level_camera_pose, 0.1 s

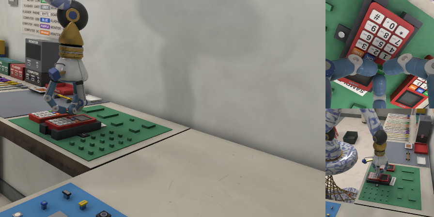R -227 222 701, 1 100 -1, -82 1 57, 9, tips 0 -12 132, 12 6 133, -11 6 133. Base. Camera 1122, 3 24 97, 99 -13 0
R443556425501600499418501557009t500500500i500500500m500500500 B500500500

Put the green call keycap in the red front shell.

R443556425501600499418501557000t500509494i487493490m513493490
